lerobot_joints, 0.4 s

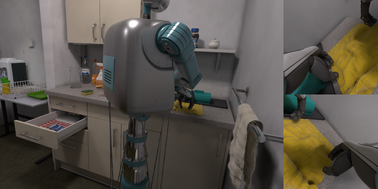R joints 52 -18 -88 58 14 -99 114, 419 91 332, 2 -2 -100, 80 -60 3, 34, tips 15 22 124, 21 72 125, 4 71 125. L joints 47 33 -49 60 77 -50 -41, 564 241 332, 2 -3 -100, -69 73 -3, 34, tips 15 -22 125, 21 -71 126, 4 -72 126. Torso joints 472. Base. Camera -396 -807 706, 44 86 -25, 89 -45 5
{"right_j1.pos": 51.6, "right_j2.pos": -18.4, "right_j3.pos": -87.6, "right_j4.pos": 57.9, "right_j5.pos": 14.4, "right_j6.pos": -99.4, "right_j7.pos": 114.2, "right_grip.pos": 36, "right_thumb_x.pos": 15.5, "right_thumb_y.pos": 22.2, "right_thumb_z.pos": 124.3, "right_index_x.pos": 21.3, "right_index_y.pos": 71.6, "right_index_z.pos": 125.0, "right_middle_x.pos": 4.0, "right_middle_y.pos": 71.3, "right_middle_z.pos": 124.9, "left_j1.pos": 46.5, "left_j2.pos": 32.9, "left_j3.pos": -48.5, "left_j4.pos": 60.3, "left_j5.pos": 77.0, "left_j6.pos": -49.8, "left_j7.pos": -40.9, "left_grip.pos": 36, "left_thumb_x.pos": 15.3, "left_thumb_y.pos": -22.5, "left_thumb_z.pos": 124.7, "left_index_x.pos": 21.1, "left_index_y.pos": -71.4, "left_index_z.pos": 125.5, "left_middle_x.pos": 4.2, "left_middle_y.pos": -71.8, "left_middle_z.pos": 125.6, "t1.pos": 471.6, "forward.pos": 0.0, "left.pos": 0.0, "turn_left.pos": 0.0}

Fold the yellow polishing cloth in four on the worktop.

{"right_j1.pos": 50.0, "right_j2.pos": -19.4, "right_j3.pos": -88.3, "right_j4.pos": 53.4, "right_j5.pos": 13.2, "right_j6.pos": -95.9, "right_j7.pos": 114.7, "right_grip.pos": 36, "right_thumb_x.pos": 15.2, "right_thumb_y.pos": 21.6, "right_thumb_z.pos": 124.5, "right_index_x.pos": 20.8, "right_index_y.pos": 72.2, "right_index_z.pos": 125.0, "right_middle_x.pos": 4.0, "right_middle_y.pos": 72.0, "right_middle_z.pos": 125.0, "left_j1.pos": 45.8, "left_j2.pos": 30.9, "left_j3.pos": -48.1, "left_j4.pos": 55.9, "left_j5.pos": 77.9, "left_j6.pos": -48.0, "left_j7.pos": -44.8, "left_grip.pos": 35, "left_thumb_x.pos": 15.3, "left_thumb_y.pos": -21.7, "left_thumb_z.pos": 124.8, "left_index_x.pos": 21.1, "left_index_y.pos": -71.4, "left_index_z.pos": 125.6, "left_middle_x.pos": 3.9, "left_middle_y.pos": -71.3, "left_middle_z.pos": 125.6, "t1.pos": 471.7, "forward.pos": -0.1, "left.pos": 0.1, "turn_left.pos": 0.0}
